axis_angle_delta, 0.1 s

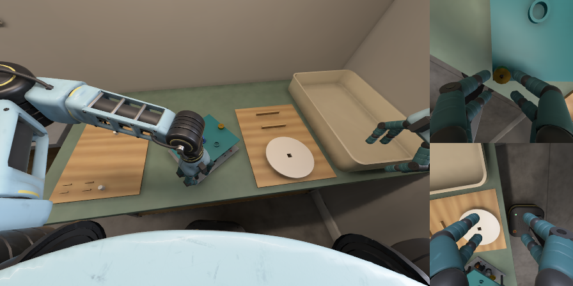R 315 -422 1038, 0 -1 -100, -100 -1 0, 63, tips 19 -40 131, 19 40 131, -19 40 131, -19 -40 131. L 298 68 896, 0 0 -100, 70 -72 0, 31, tips 19 24 131, 19 -24 131, -19 -24 131, -19 23 131. Base. Camera 123 2 1349, 55 2 -84, 4 -100 0

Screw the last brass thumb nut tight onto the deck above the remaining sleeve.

right position: 0.0 0.0 0.0; gripper: 6.4; thumb: 0.0 -0.1 0.0; index: 0.0 0.0 0.0; middle: 0.0 0.1 0.1; ring: 0.0 0.0 0.0
left position: 1.0 -0.5 0.0; rotation: 0.00 -0.01 1.00 37.0; gripper: 3.1; thumb: 0.0 0.0 0.0; index: 0.0 0.0 0.0; middle: 0.0 0.0 0.0; ring: 0.0 0.0 0.0
